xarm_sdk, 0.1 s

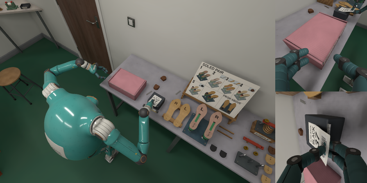R 473 -340 101, 76 10 -65, -64 -7 -76, 0, tips 0 1 141, 12 14 147, -12 13 147. L 454 152 176, 39 -68 -62, -86 -50 1, 54, tips 0 36 146, 12 -35 146, -12 -35 146. Base. Camera -90 -584 1213, 45 31 -84, 55 -83 -2
right.set_servo_cartesian([472.6, -340.5, 101.3, -130.3, 0.5, -82.9])
right.set_gripper_position(0)
right.move_thumb(0.0, 1.4, 141.0)
right.move_index(11.5, 13.6, 146.7)
right.move_middle(-11.5, 12.8, 147.0)
left.set_servo_cartesian([453.8, 151.6, 176.4, 179.3, -51.4, -59.3])
left.set_gripper_position(362)
left.move_thumb(0.0, 36.0, 145.6)
left.move_index(11.5, -35.0, 146.4)
left.move_middle(-11.5, -34.7, 146.3)
base.move(0.0, 0.0, 0.0)

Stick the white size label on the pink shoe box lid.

right.set_servo_cartesian([476.2, -340.7, 115.8, -130.3, 0.5, -83.0])
right.move_thumb(0.0, 6.8, 138.0)
right.move_index(11.5, 7.5, 144.3)
right.move_middle(-11.5, 6.5, 144.6)
left.set_servo_cartesian([454.1, 151.6, 176.4, 179.3, -51.3, -59.4])
left.move_index(11.5, -34.5, 146.6)
left.move_middle(-11.5, -35.1, 146.3)
